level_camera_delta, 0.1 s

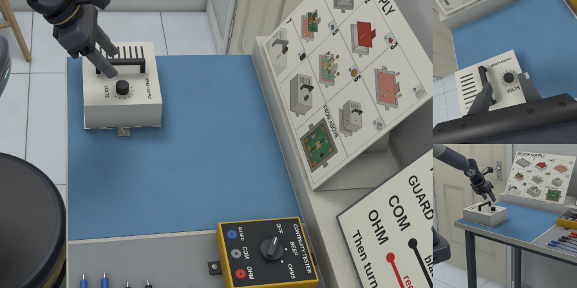R -107 742 847, 57 82 5, 9 0 -100, 52. Base. Camera 886, 10 74 66, 99 -13 0

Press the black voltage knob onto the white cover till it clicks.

R468467506500500500508 B500500500
